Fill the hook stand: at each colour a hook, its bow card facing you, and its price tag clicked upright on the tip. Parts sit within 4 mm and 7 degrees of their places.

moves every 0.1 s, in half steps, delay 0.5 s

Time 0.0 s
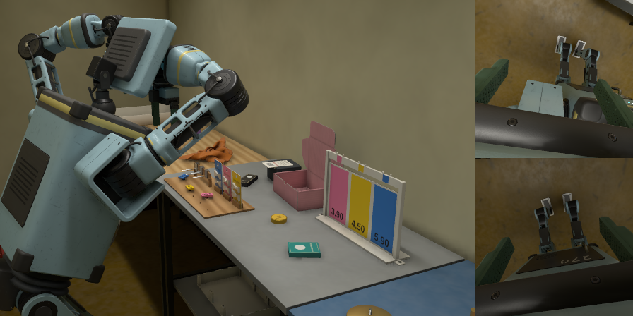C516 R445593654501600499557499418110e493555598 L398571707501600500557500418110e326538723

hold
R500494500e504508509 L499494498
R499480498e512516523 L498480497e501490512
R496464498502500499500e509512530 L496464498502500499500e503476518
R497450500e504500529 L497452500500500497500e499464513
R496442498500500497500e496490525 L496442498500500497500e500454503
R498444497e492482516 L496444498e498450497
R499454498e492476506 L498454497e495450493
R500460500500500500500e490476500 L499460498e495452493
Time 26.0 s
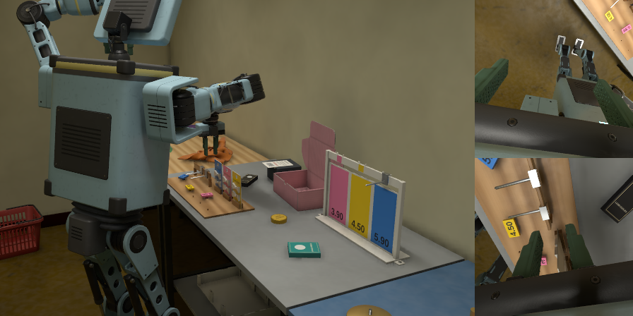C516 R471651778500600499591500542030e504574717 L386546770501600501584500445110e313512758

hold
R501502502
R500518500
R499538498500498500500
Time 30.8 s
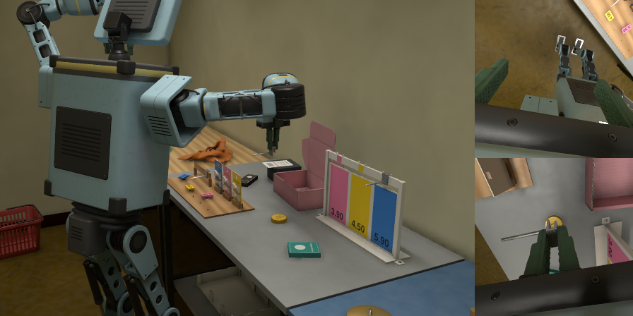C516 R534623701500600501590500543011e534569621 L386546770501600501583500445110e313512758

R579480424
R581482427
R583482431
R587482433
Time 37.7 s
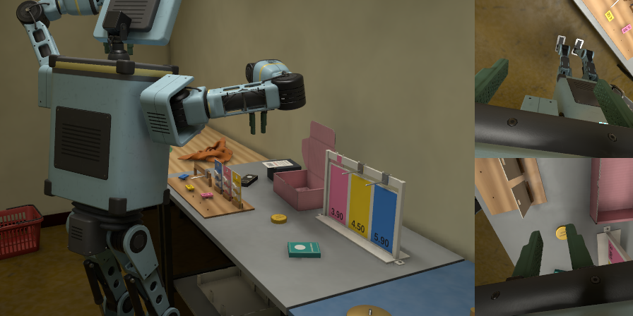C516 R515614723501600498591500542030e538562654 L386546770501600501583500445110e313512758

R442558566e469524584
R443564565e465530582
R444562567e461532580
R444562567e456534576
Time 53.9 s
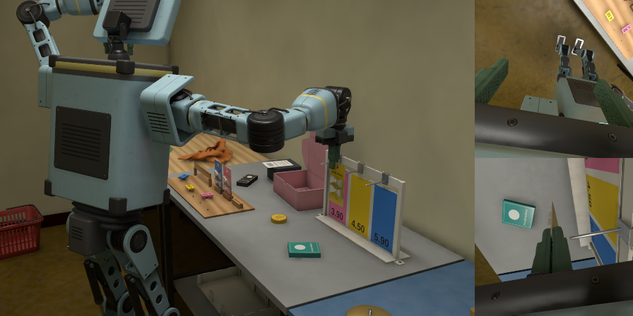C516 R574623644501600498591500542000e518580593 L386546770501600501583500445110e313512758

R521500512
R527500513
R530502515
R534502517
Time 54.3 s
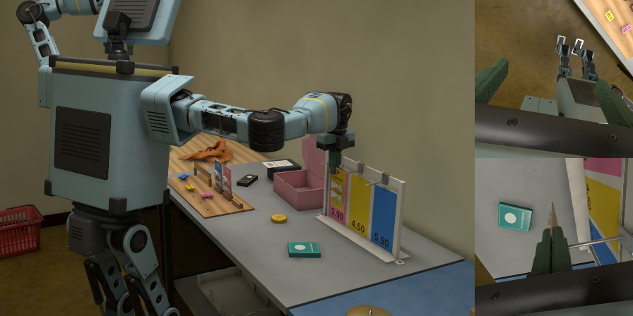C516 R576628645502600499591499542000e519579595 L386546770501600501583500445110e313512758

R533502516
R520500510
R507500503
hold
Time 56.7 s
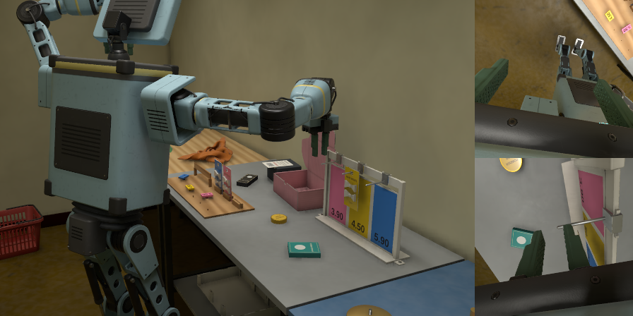C516 R562620672502600499591498542025e527575605 L386546770501600501583500445110e313512758

R414524566e525488559
R416524568e525482566
R417522566
R414522566
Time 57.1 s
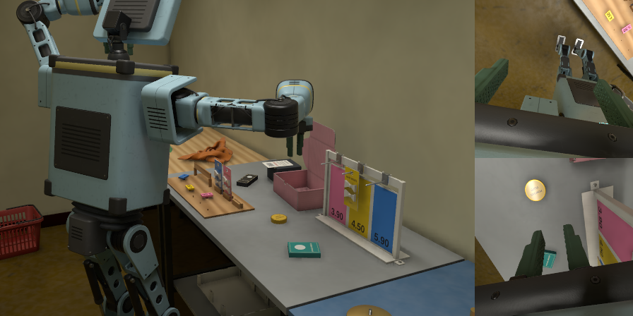C516 R544625687502600499591499542025e531574612 L386546770501600501583500445110e313512758

R414522566
R416522568
R416522568e507490606
R414524566e499492609
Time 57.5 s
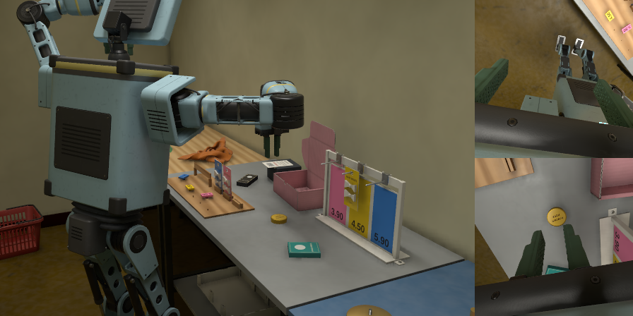C516 R526630701501600499591499542025e536571626 L386546770501600501583500445110e313512758

R414522566e493498611
R416522568e485504609
R419522563501500502500e478508604
R432516553e476506583
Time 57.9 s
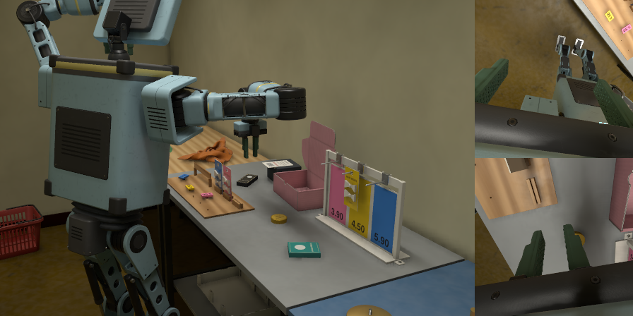C516 R507635716501600499591499542025e539570648 L386546770501600501583500445110e313512758

R449516539e479508564
R473506521
hold
hold
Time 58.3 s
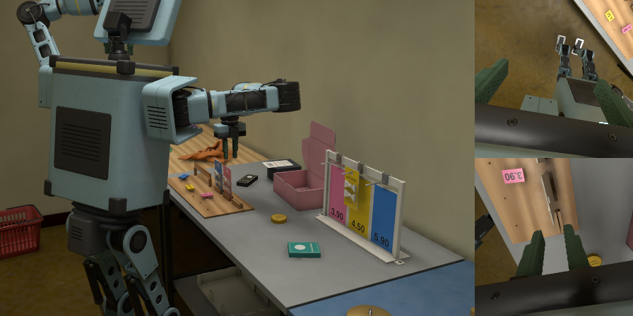C516 R490639730501600500591499542025e536570671 L386546770501600501583500445110e313512758

hold
R516512508
R529528513500500497500
R528540512
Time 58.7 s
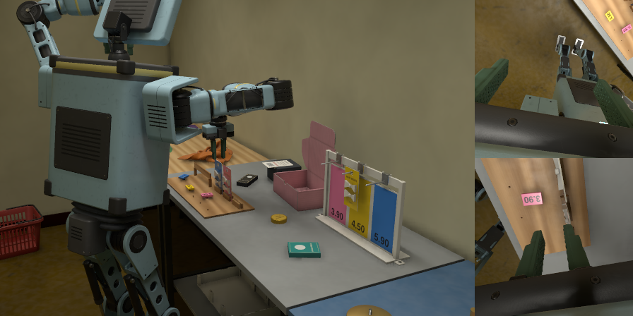C516 R483641735500600500591500542025e533571680 L386546770501600501583500445110e313512758

R519544509
R511544505502500499500
R503538500
R500524500
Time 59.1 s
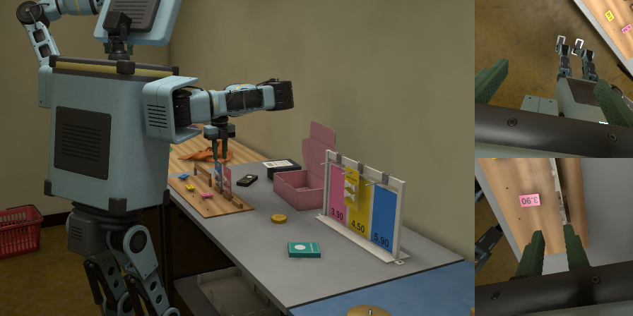C516 R486644737501600500591499542025e533572680 L386546770501600501583500445110e313512758

hold
hold
hold
R500500500500500500475
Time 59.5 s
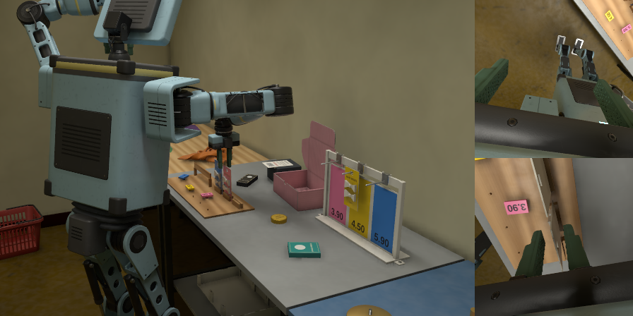C516 R488653738502600500591498542025e533577680 L386546770501600501583500445110e313512758

hold
hold
hold
hold
hold
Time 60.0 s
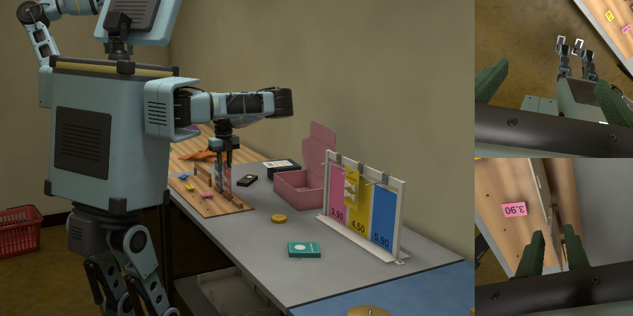C516 R488654738502600501591498542024e533578680 L386546770501600501583500445110e313512758

R499470498
R501440494e505464489
R511426475e513456466
R524432451e519464440
R538440433e521472416
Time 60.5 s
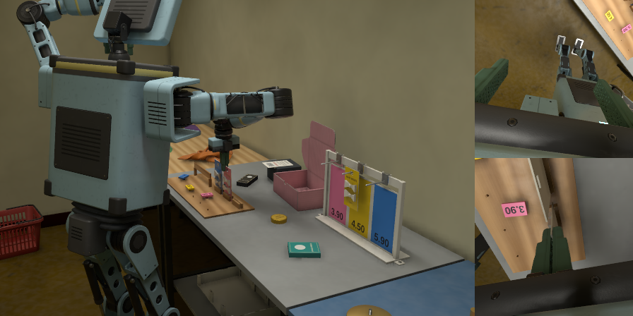C516 R488654738502600501591498542001e533578680 L386546770501600501583500445110e313512758

R553450426498500501500
R565468426
R574480432
R580484436
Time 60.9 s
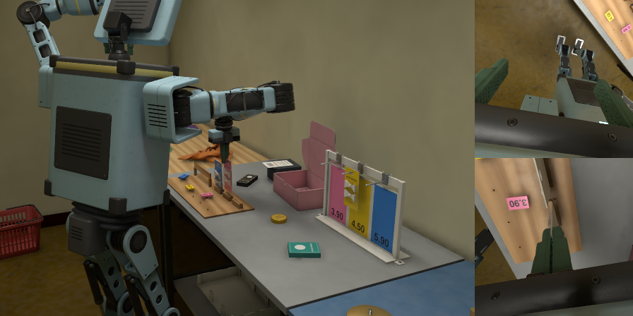C516 R490642734502600501591498542001e536570673 L386546770501600501583500445110e313512758

R582486436
R582486436497500500500
R583486434
R583486434
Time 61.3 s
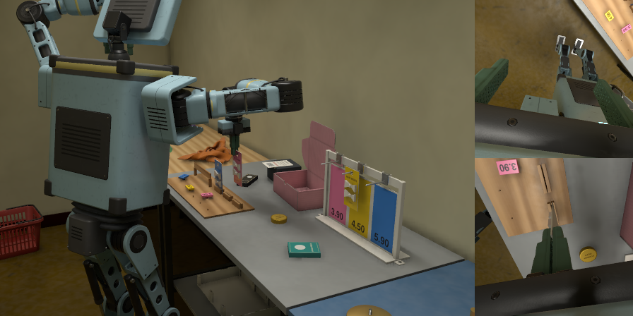C516 R502633719501600501591499542001e539568650 L386546770501600501583500445110e313512758

R582486436
R582486436498500501500
R582486436
R581488435
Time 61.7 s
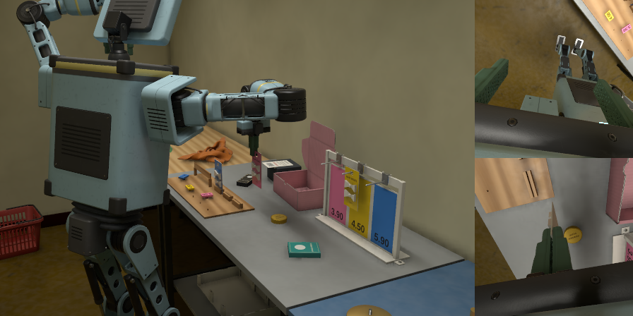C516 R519630705501600500591499542001e537571629 L386546770501600501583500445110e313512758

R580488436
R578486437
R576488441
R563490450
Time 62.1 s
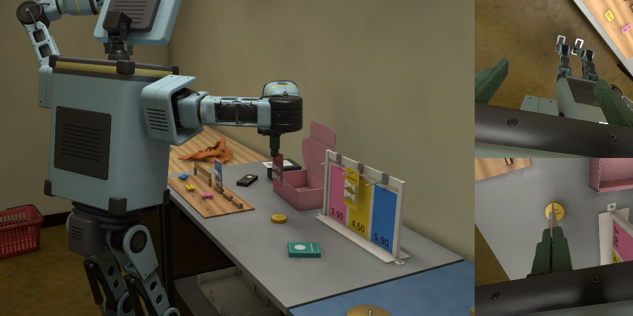C516 R537627691501600499591500542001e531574613 L386546770501600501583500445110e313512758

R546492465
R523496481
hold
R502500499
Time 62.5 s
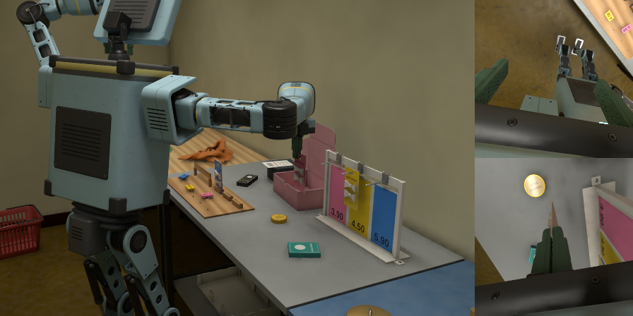C516 R554624677501600499591500542001e527575605 L386546770501600501583500445110e313512758

hold
R501502502
R503518505
R507532507501500502500
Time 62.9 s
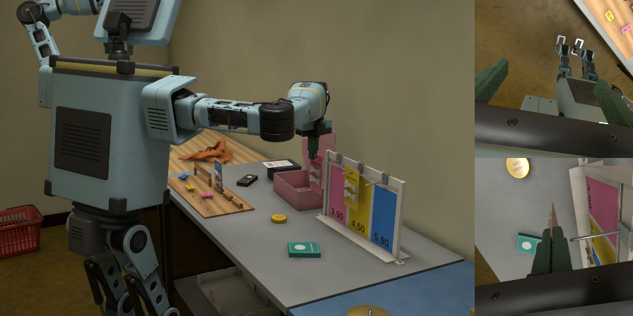C516 R562623670501600499591499542001e526575603 L386546770501600501583500445110e313512758

R511528509
R517514510
R521504512
R523500511
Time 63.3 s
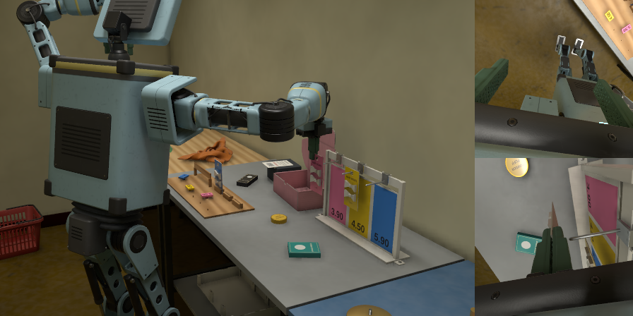C516 R563624670501600499591499542001e526575604 L386546770501600501583500445110e313512758

R527500513
R530502515
R534504517
R532502517
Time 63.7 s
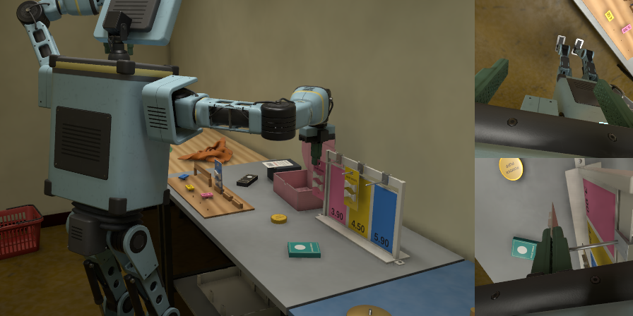C516 R566628672501600499591500542001e528575607 L386546770501600501583500445110e313512758

R520500510
hold
hold
hold
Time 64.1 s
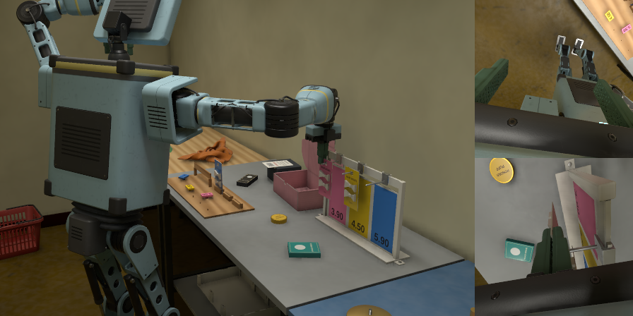C516 R573629675501600499591500542001e531575612 L386546770501600501583500445110e313512758

R500500500502500499518
hold
hold
hold
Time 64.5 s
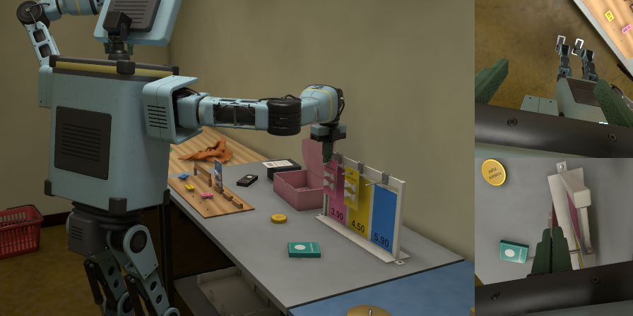C516 R575629677501600499591500542001e532574614 L386546770501600501583500445110e313512758

hold
hold
R500470500
R491442501
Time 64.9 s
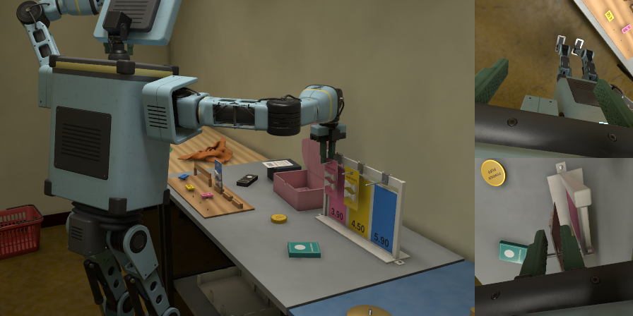C516 R575629677501600500591499542018e531574614 L386546770501600501583500445110e313512758

R460448513
R424472525
R407490532
R402498535498500501507
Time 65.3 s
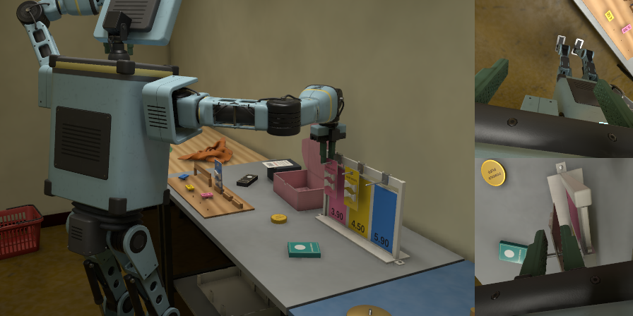C516 R575626677501600500591499542018e531574614 L386546770501600501583500445110e313512758

R401506541
R404508549
R409514555
R414518562e519490548
